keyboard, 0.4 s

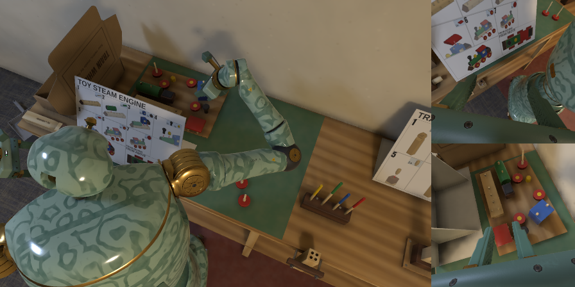R -60 909 678, -54 79 30, 49 1 87, 30. L -544 913 418, 67 70 24, 34 0 -94, 84. Base. Camera 1131, -1 89 46, 100 1 0

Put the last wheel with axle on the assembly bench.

R> a55 f27 w73 i1 e4 j2
